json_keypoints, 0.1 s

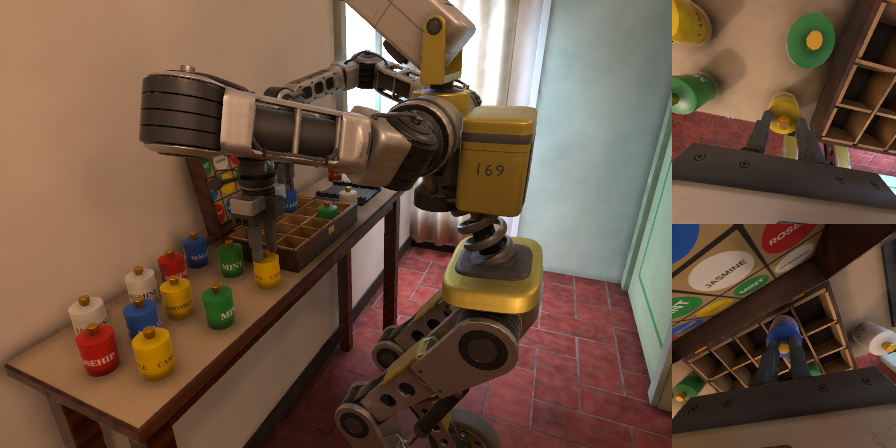R 436 -71 114, 0 0 -100, -27 -96 0, 15. L 319 203 75, 0 0 -100, -2 -100 0, 34. Base. Camera -134 808 436, 41 -83 -39, -90 -43 -3
{"right": {"points": [435.5, -70.8, 233.9, 440.2, -54.6, 113.8, 430.8, -88.2, 114.0]}, "left": {"points": [318.7, 203.0, 195.3, 318.5, 176.3, 75.2, 319.5, 230.1, 75.3]}, "base": [0.0, 0.0, 0.000]}

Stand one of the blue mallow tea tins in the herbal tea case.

{"right": {"points": [435.4, -70.8, 223.9, 438.2, -61.8, 103.9, 432.8, -81.1, 104.0]}, "left": {"points": [318.0, 203.1, 195.2, 317.8, 176.4, 75.2, 318.8, 230.2, 75.2]}, "base": [-0.2, 0.0, 0.000]}
